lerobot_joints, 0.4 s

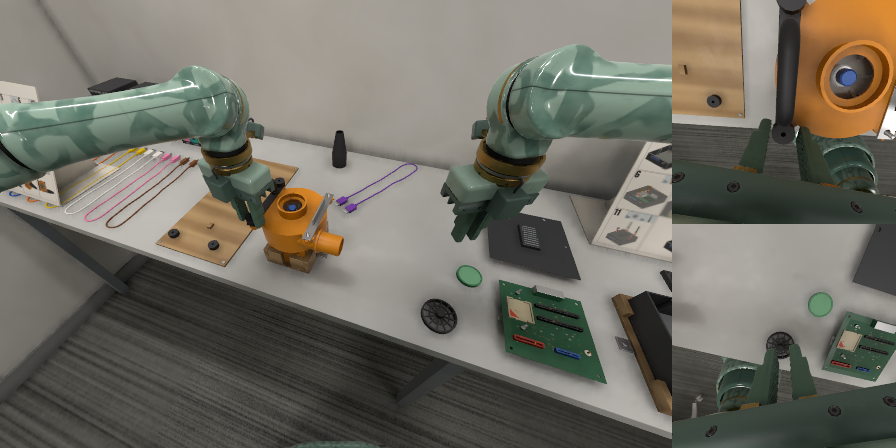R joints 121 49 -104 119 134 -104 91, 441 -210 981, 0 -2 -100, 17 -99 2, 14. L joints 104 37 -91 101 128 -110 71, 510 162 945, 0 1 -100, -47 -88 -1, 29. Torso joints 259. Base. Head 0 48. Camera 179 0 1291, 67 0 -74, 0 -100 0
{"right_j1.pos": 121.4, "right_j2.pos": 49.2, "right_j3.pos": -104.2, "right_j4.pos": 118.8, "right_j5.pos": 134.1, "right_j6.pos": -104.2, "right_j7.pos": 90.6, "right_grip.pos": 13, "left_j1.pos": 104.4, "left_j2.pos": 36.8, "left_j3.pos": -91.3, "left_j4.pos": 100.6, "left_j5.pos": 128.3, "left_j6.pos": -110.3, "left_j7.pos": 71.1, "left_grip.pos": 27, "t1.pos": 258.5, "forward.pos": 0.0, "left.pos": 0.0, "turn_left.pos": 0.0, "pan.pos": 0.0, "tilt.pos": 47.9}

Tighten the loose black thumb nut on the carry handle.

{"right_j1.pos": 121.4, "right_j2.pos": 49.3, "right_j3.pos": -104.2, "right_j4.pos": 118.8, "right_j5.pos": 134.2, "right_j6.pos": -104.2, "right_j7.pos": 90.6, "right_grip.pos": 13, "left_j1.pos": 110.3, "left_j2.pos": 36.3, "left_j3.pos": -98.9, "left_j4.pos": 100.2, "left_j5.pos": 129.1, "left_j6.pos": -103.5, "left_j7.pos": 112.8, "left_grip.pos": 27, "t1.pos": 258.3, "forward.pos": 0.0, "left.pos": 0.1, "turn_left.pos": 0.0, "pan.pos": -0.1, "tilt.pos": 47.9}
